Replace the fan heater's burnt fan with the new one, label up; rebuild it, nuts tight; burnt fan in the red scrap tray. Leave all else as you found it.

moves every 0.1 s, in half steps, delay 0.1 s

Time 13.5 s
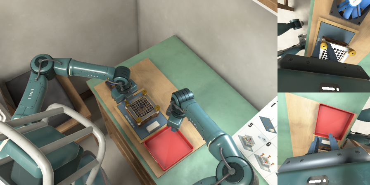C557 R536726353500600500452499412033e561651286 L482740391500600500561500580023e408675395

L499502502500450500507
L500500500500482500500
hold
L500500500500506500500
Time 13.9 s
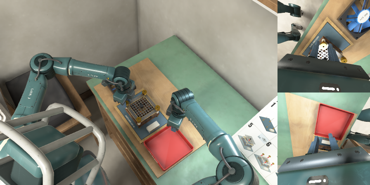C557 R536726353500600500452499412033e561650286 L482740391500600500548500588029e409674395

L500500500500534500500
L500500500500566500500
L500500500500594500500
L500500500500612500500
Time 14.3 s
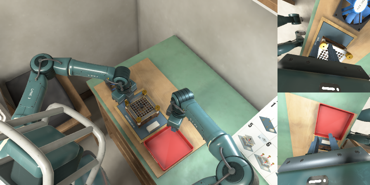C557 R536726353500600500452499412033e561650286 L482740391500600500581500559029e408675395

L500500500500620500500
L500500500501622498500
L500500500501622498500
L500500500502622501500e500502500
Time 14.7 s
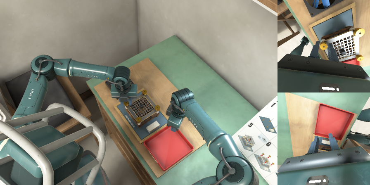C557 R536726353500600500452499412033e561650286 L482740391500600499593500464029e408677395

L500500500502622501500
L503500499500622500500
L500500500500620500500
L500500500501622498500
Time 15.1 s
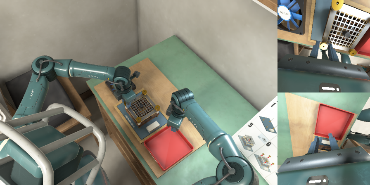C557 R536726353500600500452499412033e561651286 L482740391500600500540500408029e408679395

L500500500501622498500
L500500500500622500500e500500500
L500500500500622500500
L500500500500622500500
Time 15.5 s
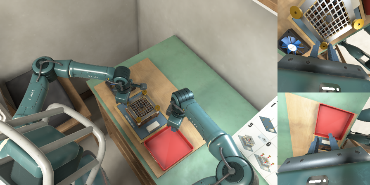C557 R536726353500600500452500412033e561650286 L482740391500600500453500412029e408679395

L500500500500620500500
L500500500501620498500
L500500500501622498500
L500500500502622501500e503498499
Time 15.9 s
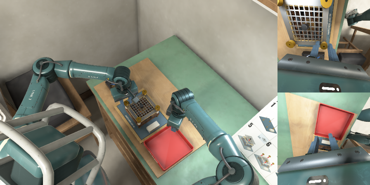C557 R536726353500600500452499412033e561651286 L482740391500600500402500481029e408681396

L500500500502622501500
L500500500500622500500
L500500500500620500500
L500500500500618500500
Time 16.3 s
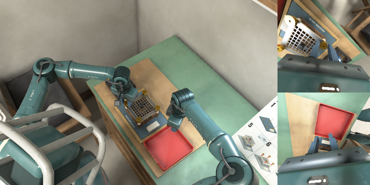C557 R536726353500600500452499412033e560651286 L482740391500600500432500573029e408682396

L500500500500606500500
L500500500500584500489
L500500500501548498500
L500500500502518501500
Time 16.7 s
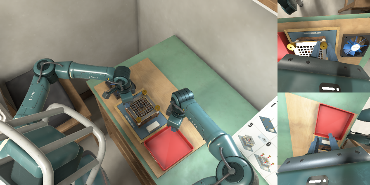C557 R536726353500600500452500412033e560651286 L482740391500600500476501597023e408683396

hold
L500500500500500500500
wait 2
L500500500500466500500e503492499
L500500500500430500500
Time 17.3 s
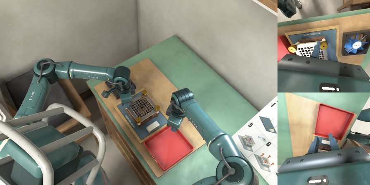C557 R536726353500600500452499412033e560651286 L482740391500600500474500597023e408682396

L500500500500402500500
L500500500498388499500
L500500500498382499500
L500500500500378500500
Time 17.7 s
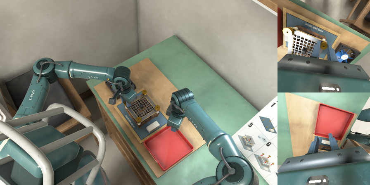C557 R536726353500600500452499412033e560651286 L482740391500600500416500554023e408681396

L500500500500378500500e503492499
L500500500498378499500
L500500500498378499500
L500500500500378500500
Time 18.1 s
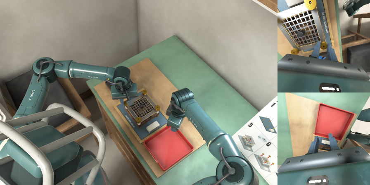C557 R536726353500600500452499412033e561650286 L482740391500600500410500457023e408680396

L500500500500378500500e498490499
L500500500500380500500
L502500501498380499500
L502500501498378499500
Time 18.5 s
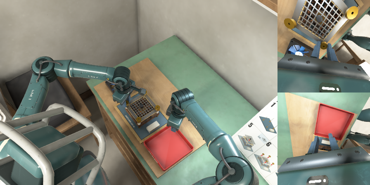C557 R536726353500600500452500412033e560651286 L482740391500600500477500403023e408679395

L502500501500378500500
L500500500500378500500
L500500500500378500500e498488499
L500500500498380499500
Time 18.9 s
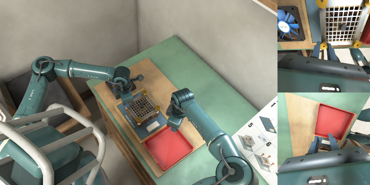C557 R536726353500600500452500412033e560651286 L482740391500600500553500415022e408678395

L500502500497378501500
L500502500497378501500
L500502500500378500500
L500502500500378500500e501488498
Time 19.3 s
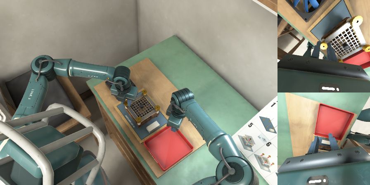C557 R536726353500600500452500412033e560651286 L482740391500600500600500500022e408677395

L500502500500380500500
L500500500499382502500
L500500500499396502500
L500500500498416499510
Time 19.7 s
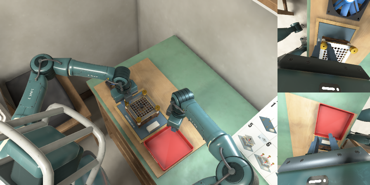C557 R536726353500600499452499412033e560651286 L482740391500600500572500569022e409675395

L500500500498450499507
L499500502500482500500
hold
L500500500500506500500
